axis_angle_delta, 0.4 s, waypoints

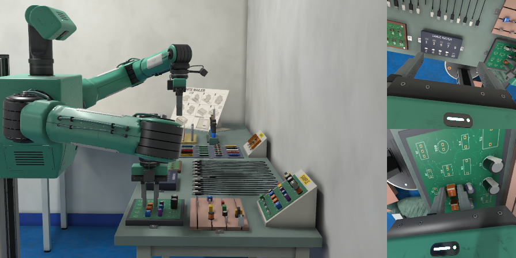R 392 -50 38, 0 0 -100, 100 -3 0, 24. L 482 281 292, 0 0 -100, 0 -100 0, 110. Camera 486 -1586 503, 3 99 -15, 100 -2 1

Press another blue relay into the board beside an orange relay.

right position: 0.9 0.5 3.0
left position: 0.0 0.0 0.0; rotation: 0.75 -0.66 -0.04 0.1
